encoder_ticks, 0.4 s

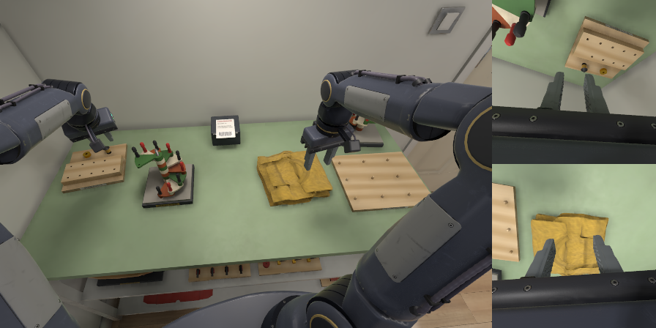R joints -14 10 -25 101 -17 67 -7, 406 -321 240, 0 0 -100, -6 100 0, 50. L joints -11 37 -11 71 -25 48 25, 657 249 242, 43 10 -90, -23 97 0, 26. Torso joints 498. Base. Head -15 49. Camera 48 -21 728, 63 -17 -76, -27 -96 0
1889,2163,1768,3198,1857,2812,1964,50,1922,2473,1917,2861,1761,2597,2336,26,498,0,0,2048,1873,2608

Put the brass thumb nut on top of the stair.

1889,2162,1768,3198,1857,2812,1965,50,2080,2630,1963,2593,1841,2726,2170,40,498,0,0,2048,1873,2608
